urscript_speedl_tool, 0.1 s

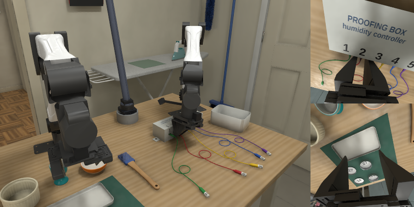R -189 377 485, 3 100 4, 89 -4 46, 75. L 88 468 804, -8 99 -12, 75 14 65, 18. Camera 494, 0 39 92, 100 0 0

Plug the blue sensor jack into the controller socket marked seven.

speedl(in_tool([0.000, 0.000, 0.000, 0.00, 0.00, 0.00]), a=5) # right
rq_move(0) # right
speedl(in_tool([-0.009, -0.005, -0.064, 0.02, -0.07, 0.00]), a=5) # left
rq_move(195) # left
